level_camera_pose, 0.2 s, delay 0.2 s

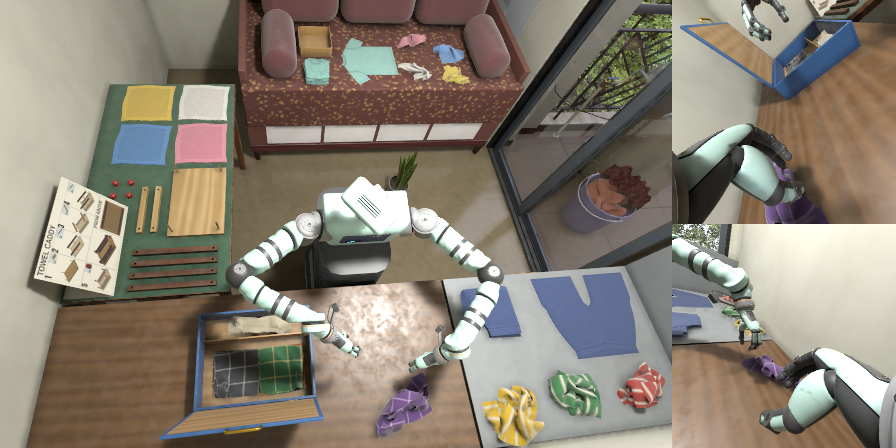R 180 1332 219, 42 89 18, 61 -13 -78, 40, tips 13 13 104, 17 66 105, 4 66 105. L 437 1436 166, -1 100 -1, 88 2 47, 29, tips 12 -19 104, 18 -60 105, 3 -60 105. Base. Camera 1580, 8 89 45, 100 -9 0
R545833305542589518561487422040t500500500i500500500m500500500 L609859292499600499588502547029t500500500i500500500m500500500 B500500500

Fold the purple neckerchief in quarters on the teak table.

R545833306554583517544490411041 L614866288499600499588502548029
